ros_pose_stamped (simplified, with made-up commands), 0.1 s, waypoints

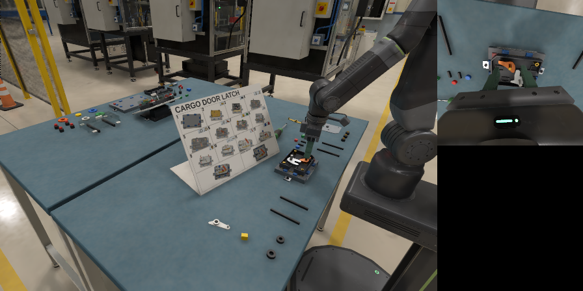R 327 79 80, 0 0 -100, -21 98 0, 46. Base. Camera 141 887 553, 51 -69 -52, -80 -60 2
pose: {position: {x: 0.3266, y: 0.0794, z: 0.0799}, orientation: {x: -0.108, y: 0.994, z: -0.001, w: 0.000}}
gripper: {position: 0.0460}
base: {forward: 0.0000, left: 0.0000, turn_left: 0.000}

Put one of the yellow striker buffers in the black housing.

pose: {position: {x: 0.3244, y: 0.1153, z: 0.0999}, orientation: {x: -0.101, y: 0.995, z: 0.001, w: -0.002}}
gripper: {position: 0.0410}
base: {forward: 0.0002, left: -0.0001, turn_left: 0.000}
